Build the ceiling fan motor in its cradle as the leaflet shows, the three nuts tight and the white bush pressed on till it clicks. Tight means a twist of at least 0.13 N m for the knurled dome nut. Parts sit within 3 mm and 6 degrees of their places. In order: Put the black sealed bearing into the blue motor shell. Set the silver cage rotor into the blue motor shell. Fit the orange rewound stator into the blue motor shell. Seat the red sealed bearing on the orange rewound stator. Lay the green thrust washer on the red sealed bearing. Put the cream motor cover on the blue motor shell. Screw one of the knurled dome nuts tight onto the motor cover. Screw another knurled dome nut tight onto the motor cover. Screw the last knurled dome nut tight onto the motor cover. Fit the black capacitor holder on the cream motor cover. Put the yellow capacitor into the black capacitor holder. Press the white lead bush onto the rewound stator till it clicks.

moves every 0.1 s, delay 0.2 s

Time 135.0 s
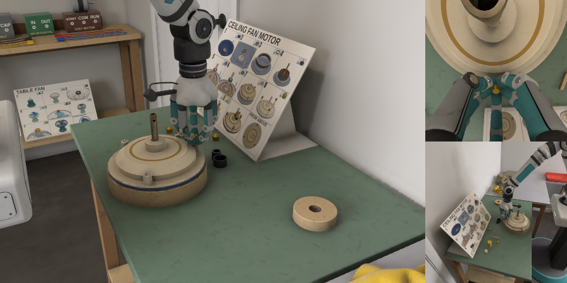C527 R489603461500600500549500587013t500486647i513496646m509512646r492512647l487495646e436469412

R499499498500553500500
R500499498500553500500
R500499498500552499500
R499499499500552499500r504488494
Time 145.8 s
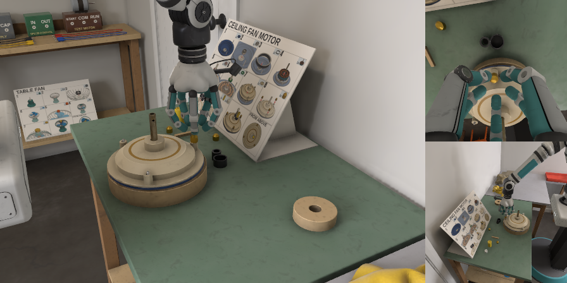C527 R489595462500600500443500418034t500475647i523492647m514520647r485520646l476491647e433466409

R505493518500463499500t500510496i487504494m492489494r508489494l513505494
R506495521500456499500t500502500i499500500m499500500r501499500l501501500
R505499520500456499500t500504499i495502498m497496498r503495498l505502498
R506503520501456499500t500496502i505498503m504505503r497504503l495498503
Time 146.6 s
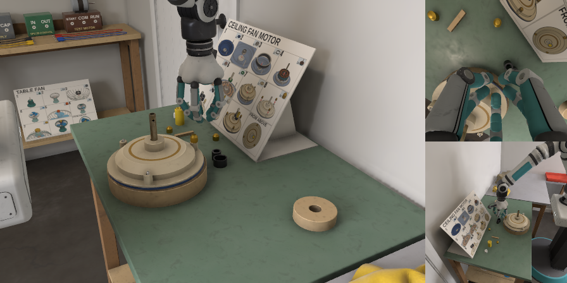C527 R493596477502600501543500410026t500478646i520494646m512517646r488517646l481494646e436471416

R505511520500456498500l499500500
R505511520500456498500
R506511519499456499500
R506510519499456499500
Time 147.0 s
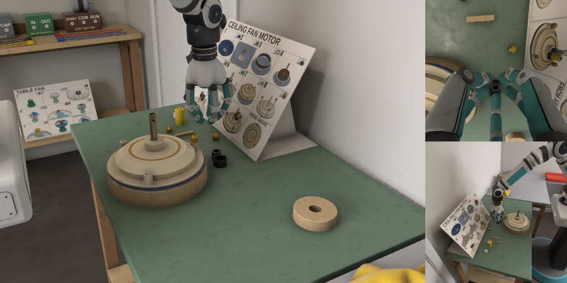C527 R496601486503600502590498456028t500478646i521493646m513518646r487517646l480493646e440477423

R506510519499456499500
R505509519499459499500
R504508516500465500500
R502504508500480500500
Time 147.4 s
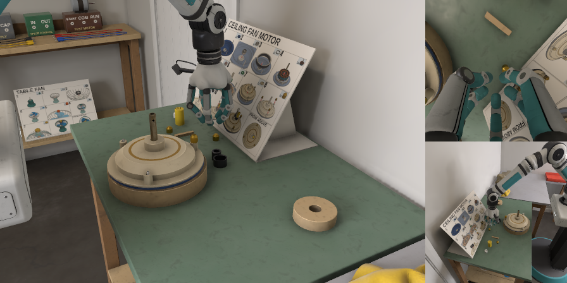C527 R499606495503600501598497521028t500478646i521493646m513518646r487517646l479493646e443484429

hold
hold
hold
R500511500
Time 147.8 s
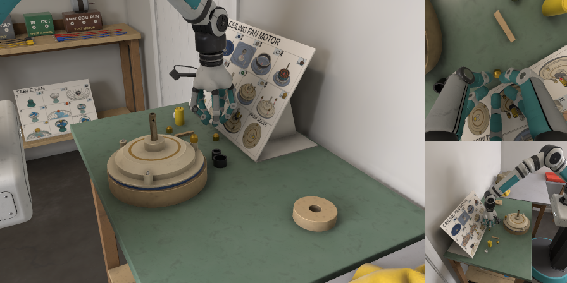C527 R500608499503600501589497545028t500478646i521493646m513518646r487517646l479493646e445488432

R501523500501499499500
R501524500
R500518500
R500514499
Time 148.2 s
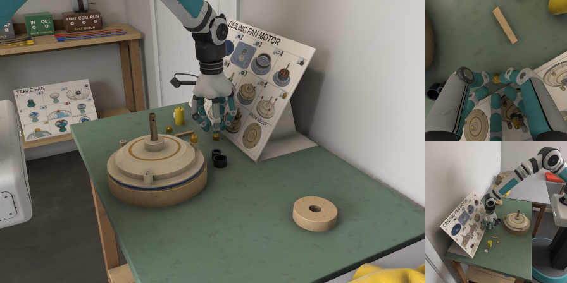C527 R500615499503600502589496545028t500478646i521493646m513518646r487517646l479493646e446490434

R499510499
R500505499
hold
hold
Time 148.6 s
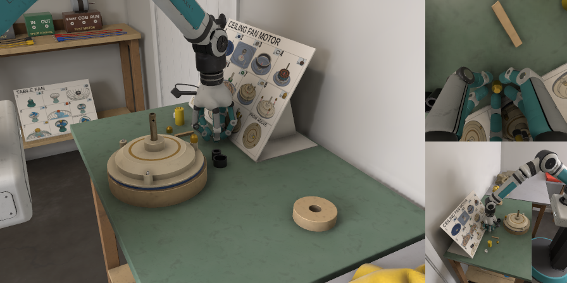C527 R500620499503600502589496545028t500478646i521493646m513518646r487517646l479493646e448494436

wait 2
R499499499t500502500i499500500m499499500r501499500l501500500
R499500499t500505500i496501500m497497500r503497500l504501500
hold
Rt500505500i496502500m497496500r503496500l505501500
Rt500505500i495502500m498496500r503496500l505502500
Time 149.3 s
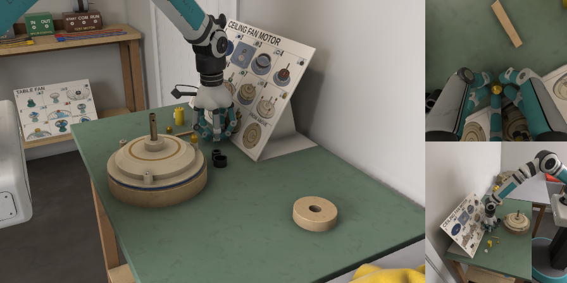C527 R500621499503600502589496545027t500479647i521493646m513517646r487517646l479493646e448494436

Rt500505500m498496500r503496500l505502500
Rt500505500i495501500m497496500r503496500l505502500
Rt500501499i499500499m499499499r501498499l502501499
Rt500504497i494502496m496495496r504495496l506502496
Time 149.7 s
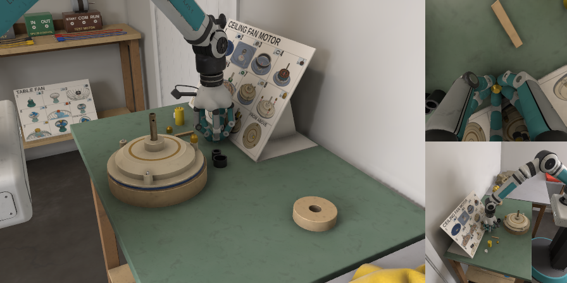C527 R500621499503600502589496545015t500485647i515495647m510513647r491513647l485495647e448494436

R500495499t500507495i490503493m494492493r506491493l510503493
R500489499t500508496i489503494m493491494r507490494l511504494
R499483498r506491494
R499481498m494493495
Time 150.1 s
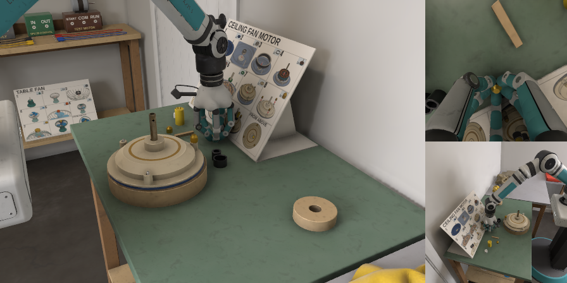C527 R500621499503600502589496545013t500486646i514496646m509512646r492512646l486495646e448494436

R499486499
hold
hold
hold
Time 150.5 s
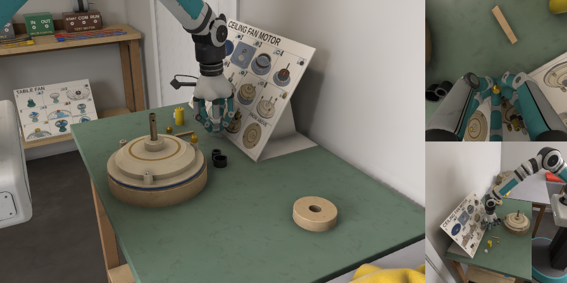C527 R500614499504600502589496545012t500487646i514496646m509512646r492512646l487495647e446490434

R490494492499482500500
R481489486498464500500
R477486484498458500500
R477487483498457500500
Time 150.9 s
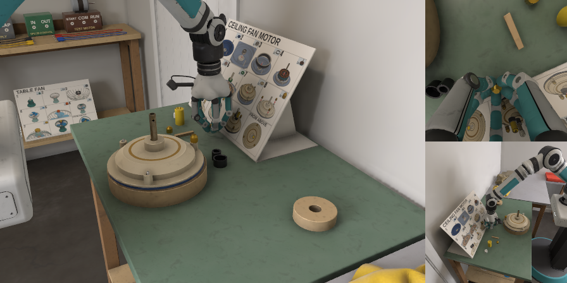C527 R498614498503600502584496554012t500487646i514496646m509512646r492512646l487495647e445489433

R477488484498457501500
R477488484498457501500
R477487485499457501500
R477487485499457501500
